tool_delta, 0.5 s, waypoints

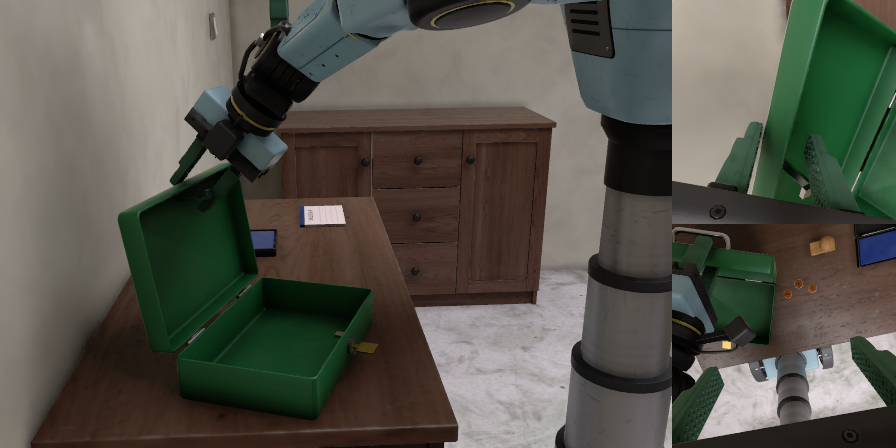R -73 44 955, 0 100 0, -5 0 100, 110. L -180 229 853, -62 76 20, 72 65 -23, 38. Camera 1287, 0 31 95, 100 1 0

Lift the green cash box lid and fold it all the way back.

R500500500 L500502489499500500499
